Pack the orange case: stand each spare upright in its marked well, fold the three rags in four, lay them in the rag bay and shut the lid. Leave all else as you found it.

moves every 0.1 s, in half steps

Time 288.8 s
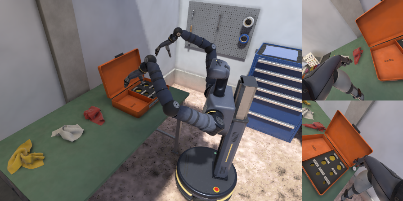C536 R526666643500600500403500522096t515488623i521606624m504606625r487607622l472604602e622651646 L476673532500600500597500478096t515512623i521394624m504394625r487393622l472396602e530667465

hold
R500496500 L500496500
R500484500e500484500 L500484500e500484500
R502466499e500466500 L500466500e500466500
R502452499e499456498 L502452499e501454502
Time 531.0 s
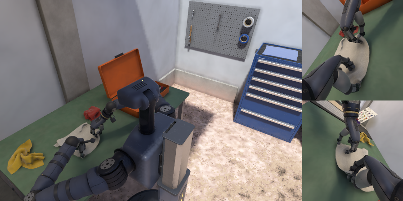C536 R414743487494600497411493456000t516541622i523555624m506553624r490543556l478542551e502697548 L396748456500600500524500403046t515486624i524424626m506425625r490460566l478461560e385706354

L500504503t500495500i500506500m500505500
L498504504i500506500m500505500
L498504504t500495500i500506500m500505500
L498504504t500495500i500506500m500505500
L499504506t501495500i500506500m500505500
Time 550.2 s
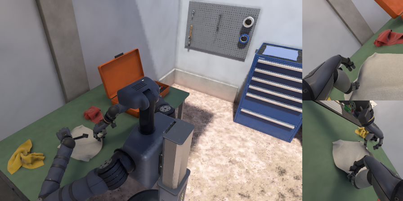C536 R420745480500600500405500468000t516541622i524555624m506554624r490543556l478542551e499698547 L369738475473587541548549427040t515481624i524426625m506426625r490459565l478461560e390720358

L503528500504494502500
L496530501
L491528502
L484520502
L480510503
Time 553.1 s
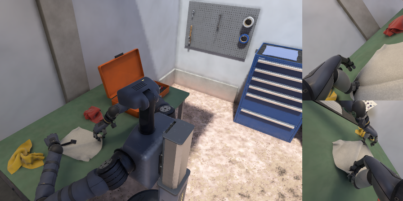C536 R420745480500600500405500468000t516541622i524555624m506554624r490543556l478542551e499698547 L350744470472586542549550429040t515481624i524426625m506426625r490459565l478461559e390719353

L488500484
L487500483
L488500484
L487500483
L487500483
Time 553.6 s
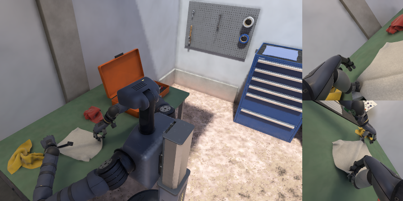C536 R420745480500600500405500468000t516541622i524555624m506554624r490543556l478542551e499698547 L347744465472586541549550429040t515481624i524426625m506426625r490459565l478461560e390717350

L488500484
L488500484
L489500486
L490500487
L495500491
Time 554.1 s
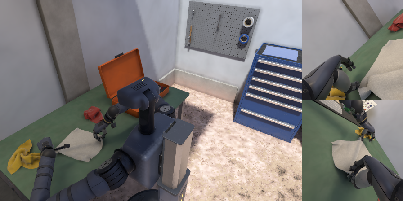C536 R420745480500600500405500468000t516541622i524555624m506554624r490543556l478542551e499698547 L343744461471586541549550429040t515481624i524426625m506426625r490459565l478461559e391715347

hold
hold
hold
L500492503498500497500t500501500i500499500m500499500
L500482503494498495500
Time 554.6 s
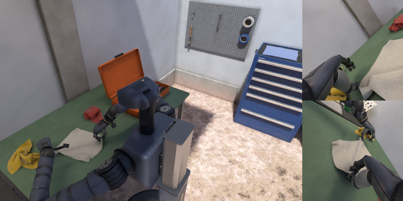C536 R420745480500600500405500468000t516541622i524555624m506554624r490543556l478542551e499698547 L343743461473587540550549428041t515481624i524425625m506425625r490459565l478461560e390714346

L500470500490496493500e485466509
L503464500485492491500
L510470493482488486500
L519484488481484482500
L522494483481480482500
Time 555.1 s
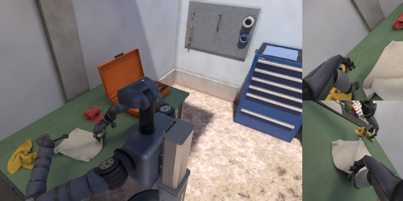C536 R420745480500600500405500468000t516541622i524555624m506554624r490543556l478542551e499698547 L346737459480595524562531428042t515481624i524425625m506425625r490459565l478461560e387707350

L523496485481478482500
L523498485481480482500
L519498485484482482500
L517500487486484485500
L514500489489488489500
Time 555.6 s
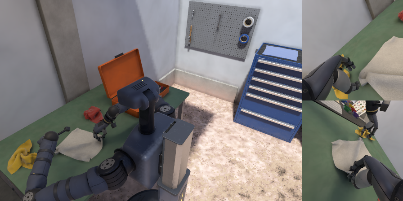C536 R420745480500600500405500468000t516541622i524555624m506554624r490543556l478542551e499698547 L352737454492599508577511437042t515481624i524425625m506425625r490459565l478461559e385704355

L511508491491490492500
L506518495492494493500
L503526498
L502530499499498498500
L500532500
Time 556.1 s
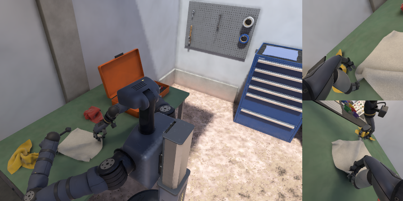C536 R420745480500600500405500468000t516541622i524555624m506554624r490543556l478542551e499698547 L353742453496600503580505440042t515481624i524425625m506425625r490459565l478461560e385706356

L500530500
L500526500
L500520500
L500510500
hold
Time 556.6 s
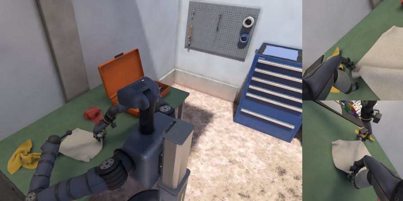C536 R420745480500600500405500468000t516541622i524555624m506554624r490543556l478542551e499698547 L353748453496600503580505440042t515481624i524425625m506425625r490459565l478461560e385708356

hold
Lt500496500i500504500m500504500
Lt500495500i500505500
Li500505500m500505500
Lt500497500i500505500m500505500
Lt500497500i500505500m500505500
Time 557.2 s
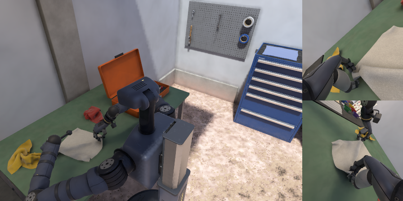C536 R420745480500600500405500468000t516541622i524555624m506554624r490543556l478542551e499698547 L353748453496600503580505440029t515476624i524432625m506432625r490459565l478461560e385708356

Lt500497500i500505500m500505500
Lt500497500i500505500m500505500
Lt499497500i500506500m500505500
Lt499496500i500506500m500505500
Lt500496500i500506500m500505500
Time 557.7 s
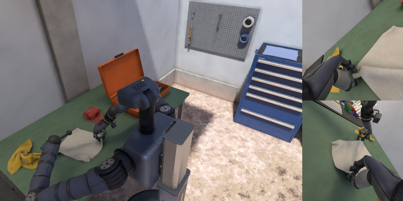C536 R420745480500600500405500468000t516541622i524555624m506554624r490543556l478542551e499698547 L353748453496600503580505440016t515471624i524440626m506440625r490459565l478461559e385708356

Lt500496500i500506500m500505500
Lt500496500i499506500m500505500
Lt500496500i499506500m500505500
Lt500496500i500506499m500505500
Lt500496500i500507498m500505500
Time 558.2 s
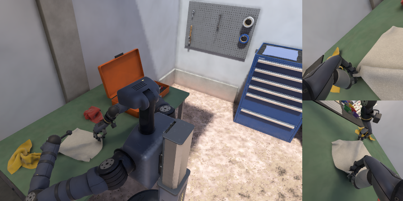C536 R420745480500600500405500468000t516541622i524555624m506554624r490543556l478542551e499698547 L353748453496600503580505440002t515465624i524450625m506448625r490459565l478461560e385708356

Lt500496500m500505500
Lt500495500m500505500
Lt500494500
Lt500493499
Lt501492499
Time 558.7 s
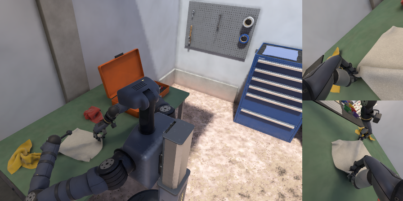C536 R420745480500600500405500468000t516541622i524555624m506554624r490543556l478542551e499698547 L353748453496600503580505440000t514463625i525451625m507452626r490459565l478461560e385708356

Lt501491499
Li499500500
Lm500502499
Lt501491497i498504499m499505498l501500499
Lt502487495i498507498m499507496r500500497l501500497
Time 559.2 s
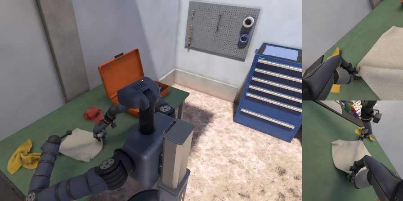C536 R420745480500600500405500468000t516541622i524555624m506554624r490543556l478542551e499698547 L353748453496600504580505440000t514460626i524449626m506452626r490459565l479461559e385708356

Lt502486495
Lr500500497l501500497
Lr500500497l501499497
L501500502
Lr500499497l500500498
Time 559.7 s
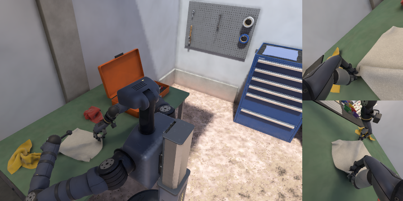C536 R420745480500600500405500468000t516541622i524555624m506554624r490543556l478542551e499698547 L353748453496600504580505440000t515460625i525450626m507453626r490459560l479460554e385708356

Lr500499497l500500498
hold
Lr500499498l500499498
L501498502r500499498
Ll500499499
Lr500499499l500499499
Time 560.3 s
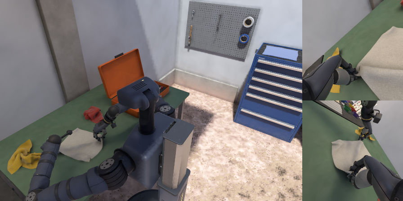C536 R420745480500600500405500468000t516541622i524555624m506553624r490543556l478542551e499698547 L354748453496600503580505440000t515460625i525450626m507453626r490457556l478459551e385708356

hold
Ll500499500
L501500502
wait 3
L500492500
L500486500
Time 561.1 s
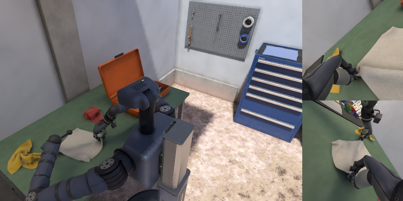C536 R420745480500600500405500468000t516541622i524555624m506553624r490543556l478542551e499698547 L354747453496600503580505440000t515460625i525450626m507453626r490457556l478458551e385708357

L498480501e496486501
L498480501
L494484502
L492486503
L488490504
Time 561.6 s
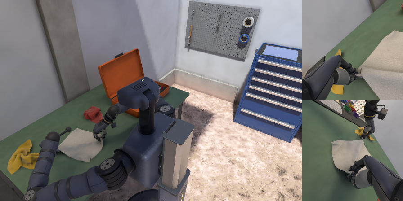C536 R420745480500600500405500468000t516541622i524555624m506553624r490543556l478542551e499698547 L352743454496600503580505440000t515460625i525450626m507454625r490457556l478458551e384706357

L486494505
L486496505
L486496505
L485496504
L487496503
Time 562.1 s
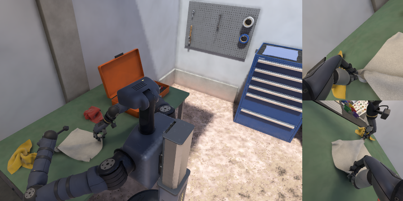C536 R420745480500600500405500468000t516541622i524555624m506553624r490543556l478542551e499698547 L349742455496600503580505440000t515460625i525450626m507454625r490457556l478458551e384705359

hold
hold
L498500501
hold
L500500500
hold
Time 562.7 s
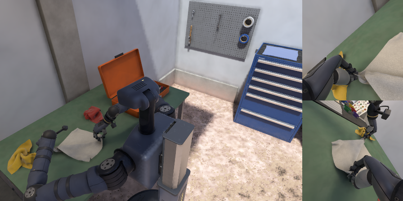C536 R420745480500600500405500468000t516541622i524555624m506553624r490543556l478542551e499698547 L348742456496600503580505440000t515460625i525450626m507454625r490457556l478458551e384705360

L500498500
L498492501500502503500
L496484505502504503500
L496478508502506503500
L496476508502506503500
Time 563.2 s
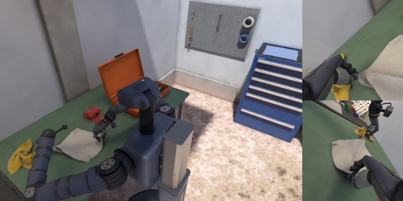C536 R420745480500600500405500468000t516541622i524555624m506553624r490543556l478542551e499698547 L347738457494600505578508438000t515460625i525450626m507454625r490457556l478458551e383704360

L496476508502506503500
L495476509502506503500
L495476509502506503500
L495476509502506503500
L496476508502506503500
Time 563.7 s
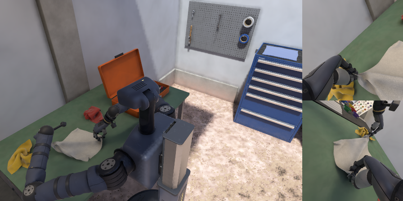C536 R420745480500600500405500468000t516541622i524555624m506554624r490543556l478542551e499698547 L345732459492599507575511434000t515460625i525450626m507454625r490457556l478458551e383702361

L496476508502506503500
L495480506502506503500
L496484505502504503500
hold
hold
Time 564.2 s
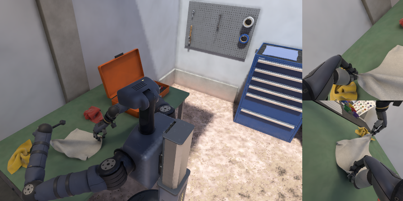C536 R420745480500600500405500468000t516541622i524555624m506554624r490543556l478542551e499698547 L344728461490599509572514432000t515460625i525450626m507454625r490457556l478458551e382701362

L500500500
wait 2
L499508498
L499516498499500498500
L496528495498500497500e502504496
L496538495e502506496
L495544494498500497500
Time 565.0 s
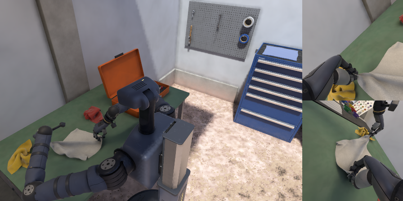C536 R420745480500600500405500468000t516541622i524555624m506554624r490543556l478542551e499698547 L344733460491599508572512431000t515460625i525450626m507454625r490457556l478458551e383702361

L496546495
L495538496498500497500
L498532497
L499522498
L499516498
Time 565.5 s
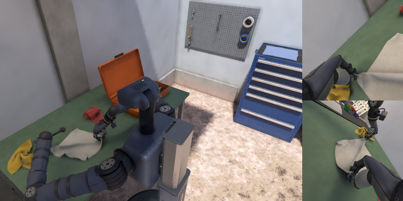C536 R420745480500600500405500468000t516541622i524555624m506554624r490543556l478542551e499698547 L343743459493600506572509431000t515460625i525450626m507454625r490457556l478458551e384706361

L499508498499500498500
hold
hold
hold
Lt501493497i498501499m500499499r500501502l500501501
Lt500504499i500492500m501489500r500501504l501501503
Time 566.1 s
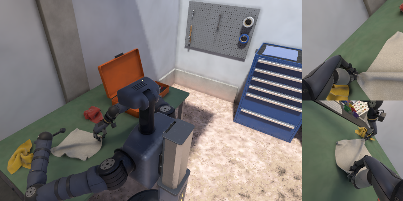C536 R420745480500600500405500468000t516541622i524555624m506554624r490543556l478542551e499698547 L343744459494600506572508431000t515459625i525449626m507453625r490457557l478458551e384706361

Lt500511499i500488500m500484501r500503507l501502507
Lt499513500i500485500m500485501r500502507l501501504
Li499492499m499491500
Lt500504500i499497499l500500502
Lr500500502
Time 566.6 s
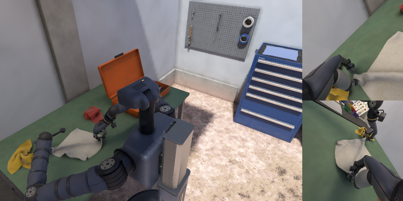C536 R420745480500600500405500468000t516541622i524555624m506554624r490543556l478542551e499698547 L343744459494600506572508431022t515472624i523435625m506435625r490460565l479460558e384706361

hold
Ll500500501
hold
Ll500501501
hold
L500498500t500505500i500495500m500495500
L500490500500502500500t500513500i500487500m500486500
L500478500t500513500i500487500
L498464501500504500500
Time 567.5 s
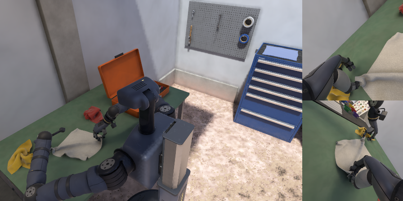C536 R420745480500600500405500468000t516541622i524555624m506554624r490543556l478542551e499698547 L343742459494600506571508430044t515483624i523423625m506423625r490460566l478461560e383705361

L499454506501506502500
L505452516500508500500
L514458532500512500500
L526466553500518500500
L535474569500520500500e493488553
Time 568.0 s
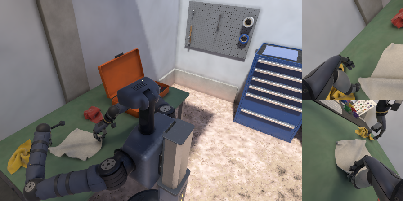C536 R420745480500600500405500468000t516541622i524555624m506554624r490543556l478542551e499698547 L346731466494600507564509424051t515486624i523420625m506421625r490460566l478461560e382701367

L540478578500522500500e495488562
L543482583500524500500e497488568
L546494586500522500500
L543504585500518500500
L539514581500516500500
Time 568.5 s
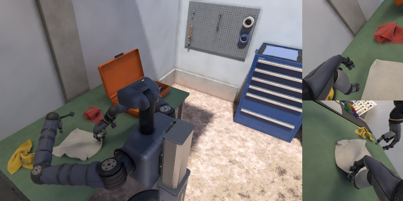C536 R420745480500600500405500468000t516541622i524555624m506554624r490543556l478542551e499698547 L357728488496600507548508413051t515486624i523420625m506421625r490460566l478461560e382699385

L537516575500514500500
L534516564500512500500
L529512554500510500500
L523510543500508500500
L518508537500506500500
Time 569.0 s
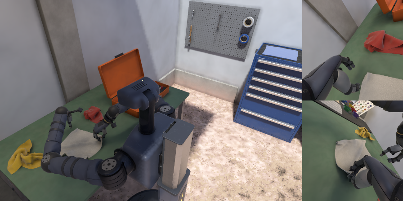C536 R420745480500600500405500468000t516541622i524555624m506554624r490543556l478542551e499698547 L365732504497600507538507408051t515486624i523420625m506421625r490460566l478461560e385700400

L512506526500504500500
L508502517500504500500
L505500506
L501500502
hold
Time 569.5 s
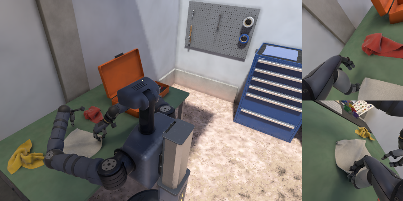C536 R420745480500600500405500468000t516541622i524555624m506554624r490543556l478542551e499698547 L367733508498600507535507407051t515486624i523420625m506421625r490460566l478461560e387701404

hold
L505506496497498500500e499496496
L511514491e497498492
L515522486496498498500
L518530484493498498500
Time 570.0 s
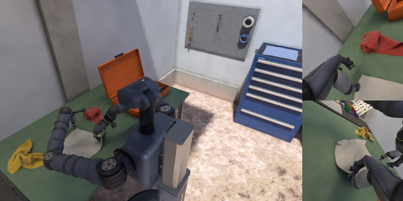C536 R420745480500600500405500468000t516541622i524555624m506554624r490543556l478542551e499698547 L369736506498600504537504407051t515486624i523420625m506421625r490460566l478461560e386701403

L519532485493498498500
L514530489495498496500
L510526493
L505524496497500500500
L502524499
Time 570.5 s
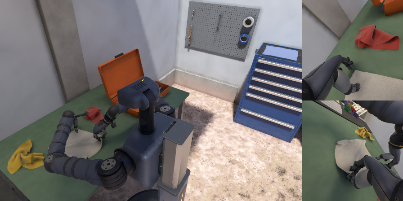C536 R420745480500600500405500468000t516541622i524555624m506554624r490543556l478542551e499698547 L372744504500600500538500407051t515486624i523420625m506421625r490460566l478461560e387704401

L500522500
L500520500
L500516500
hold
hold
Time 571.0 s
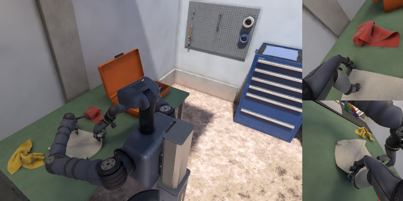C536 R420745480500600500405500468000t516541622i524555624m506554624r490543556l478542551e499698547 L372748504500600500538500407051t515486624i523420625m506421625r490460566l478461560e387707401

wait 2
L502502499
L502504499
L500506500
L500504500
L500502500
hold
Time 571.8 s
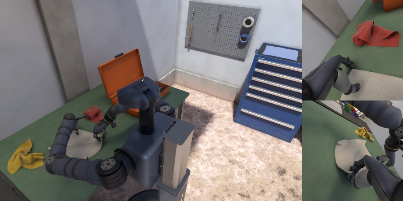C536 R420744480500600500405500468000t516541622i524555624m506554624r490543556l478542551e499698547 L372749504500600500538500407051t515486624i523420625m506421625r490460566l478461560e387707401

hold
L500502497t500495500i500504500m500504500
L502502496t500494500m500505500
L501502494i500504500m500505500
L501502494t500496500i500504500m500505500
L501502494t500496500i500504500m500505500
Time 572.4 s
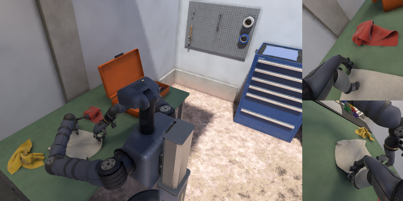C536 R421744480500600500405500468000t516541622i524555624m506554624r490543556l478542551e499698547 L373749503500600500538500407040t515481624i523425625m506427625r490460566l478461560e387707400

L502502496t500496500i500504500m500505500
L502502496t500496500i500504500m500505500
L502502496t500496500m500505500
L501502494t500496500i500503500m500505500
L501502494t500496500i500503500m500505500
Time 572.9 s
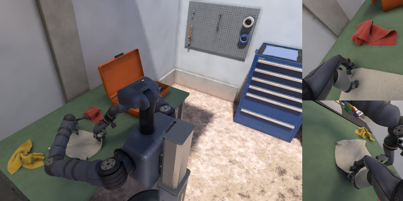C536 R420745480500600500405500468000t516541622i524555624m506554624r490543556l478542551e499698547 L373749501500600500538500407028t515476624i523431625m506435625r490460566l478461560e387707399

L502502496t500496500i500503500m500505500
L502502496t500496500i500503500m500505500
L504502495t500495500i500503500m500505500
L502502493t500495500i500503500m500505500
L501502494t500495500i500504500m500505500
